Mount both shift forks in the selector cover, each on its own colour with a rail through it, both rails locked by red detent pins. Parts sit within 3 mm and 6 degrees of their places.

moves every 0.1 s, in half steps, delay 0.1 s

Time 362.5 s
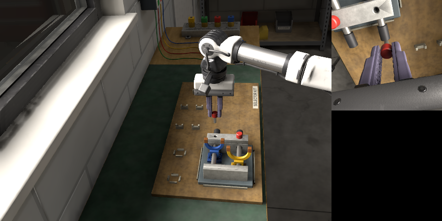C534 R523666475500600501402500517017e602617437

R494510448
R495506472
hold
hold
hold
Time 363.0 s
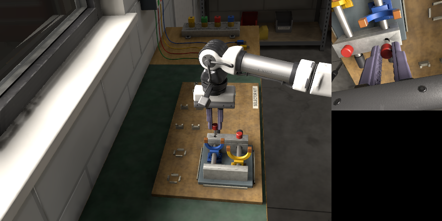C534 R522668465500600500402500517017e605619435

R500502500
R500506500
R500508500
R500510500
R500510500
R502510499
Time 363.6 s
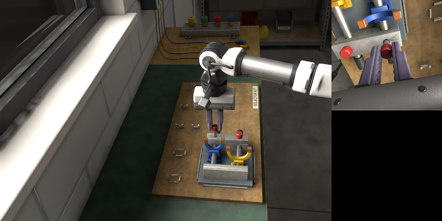C534 R522669465500600500402500517017e605620434

R500510500
R500512500
R500512500
R500510500
R500510500
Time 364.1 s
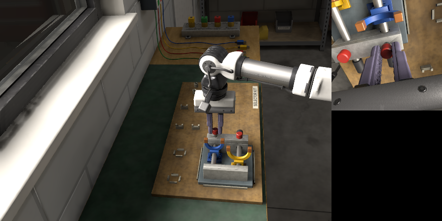C534 R522672465500600500402500517017e605621434

R500510500
R500510500
R500510500
R500508500
hold
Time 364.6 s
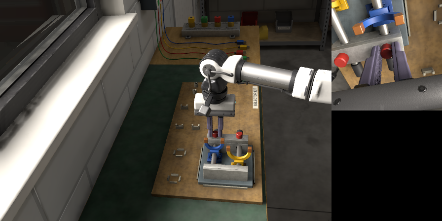C534 R522675465500600500402500517017e605622434

hold
R500504500500500500527
hold
hold
hold
hold
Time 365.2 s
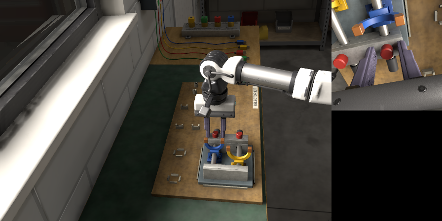C534 R522675465500600500402500517039e606623433

hold
R501494502
R502484506
R507466512
R514444518
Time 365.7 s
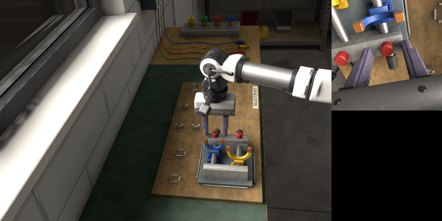C534 R523673466500600500402500517044e606622434

R524432521
R531430522
R529442518
R521460513
R512478508
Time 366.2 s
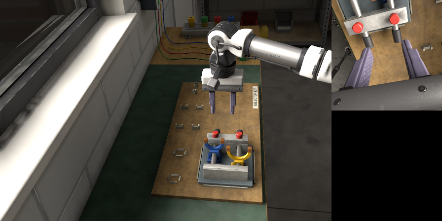C534 R529657471499600500402499517044e609614435

hold
hold
hold
hold
hold
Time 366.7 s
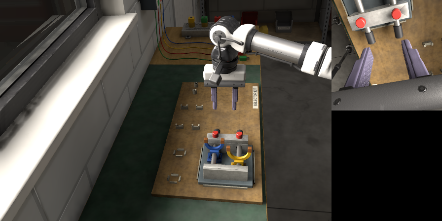C534 R530655472500600500402500517044e610612435

hold
hold
hold
hold
hold
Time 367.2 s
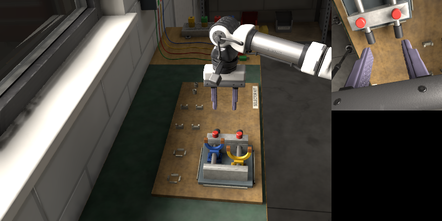C534 R530655472500600500402500517044e610612435

done
